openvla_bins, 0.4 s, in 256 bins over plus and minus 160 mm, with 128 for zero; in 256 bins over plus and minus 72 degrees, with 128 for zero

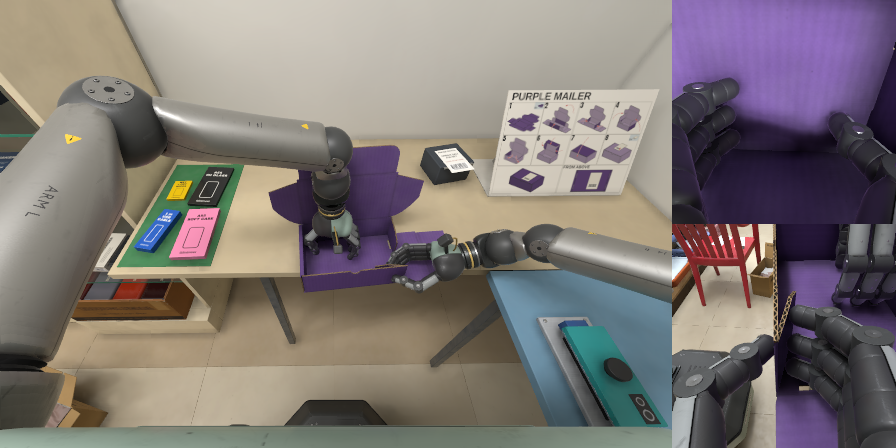R 141 113 626, -94 27 22, -10 -81 58, 7, tips 0 -15 143, 23 13 146, 0 10 144, -23 7 143. L -7 65 696, 1 65 76, -100 6 -4, 73, tips 0 45 144, 23 -42 146, 0 -46 146, -23 -44 146. Base. Head 0 50. Camera 593, 0 -64 -77

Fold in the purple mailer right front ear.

133 124 130 128 128 128 32 128 122 129 128 135 128 128 134 129 128 135 129 128 128 128 128 128 128 144 128 128 128 128 128 128 128 128 128 128 128 128 128 128 128 128 128
